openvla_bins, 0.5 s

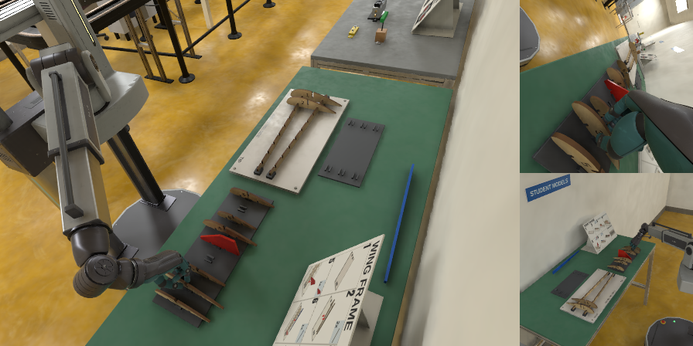R -202 278 824, 46 72 52, 47 -69 55, 6, tips 15 36 122, 24 58 122, 6 55 123, -9 31 78, -19 32 71. Base. Camera 794, -12 -67 -74

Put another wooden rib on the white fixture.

128 128 128 128 128 128 0 129 135 126 127 124 126 128 125 126 128 128 126 128 128 128 128 128 128
